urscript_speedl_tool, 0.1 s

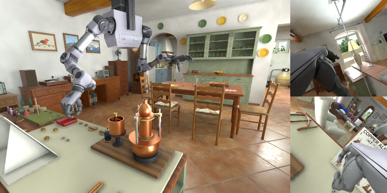R -382 286 704, 0 100 0, -36 0 -93, 15, tips 16 26 109, 23 67 110, 5 44 74, -11 40 66, -27 37 59. L 316 41 1149, 27 71 -65, -62 65 44, 96, tips 15 12 123, 26 -105 124, 5 -106 125, -16 -106 122, -40 -102 103. Base. Camera 467, 0 25 97, 100 1 0

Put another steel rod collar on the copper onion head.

speedl(in_tool([-0.186, -0.009, 0.152, -0.01, 0.01, 0.27]), a=5) # right
rq_move(214) # right
set_thumb([0.000, 0.000, 0.000]) # right
set_index([0.000, 0.000, 0.000]) # right
set_middle([0.000, 0.000, 0.000]) # right
set_ring([0.000, 0.000, 0.000]) # right
set_little([0.000, 0.000, 0.000]) # right
speedl(in_tool([0.000, 0.000, 0.000, 0.00, 0.00, 0.00]), a=5) # left
rq_move(0) # left
set_thumb([0.000, 0.000, 0.000]) # left
set_index([0.000, 0.000, 0.000]) # left
set_middle([0.000, 0.000, 0.000]) # left
set_ring([0.000, 0.000, 0.000]) # left
set_little([0.000, 0.000, 0.000]) # left
set_base([0.000, 0.000, 0.00])
